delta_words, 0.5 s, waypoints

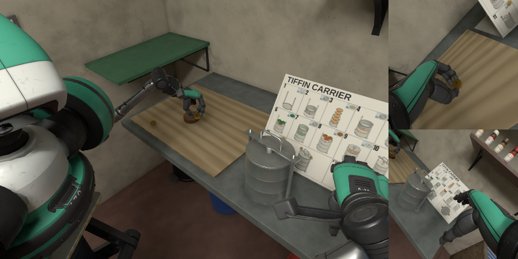R 222 428 320, 14 92 36, 34 -39 86, 96, tips 15 -12 123, 21 106 124, 4 106 125, -13 107 122, -28 104 102. L -58 591 883, 3 100 2, -84 3 -54, 14, tips 14 -34 123, 25 -67 126, 6 -58 123, -10 -41 57, -21 -40 52. Base. Camera 706, -6 60 80, 99 10 0

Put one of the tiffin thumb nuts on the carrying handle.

R right 0t500500500i500500500r500500500 L right 95 up 67 near 34 ccw 12 close 14t503482494i497518494m500501500r500499499l500499499 B500500500
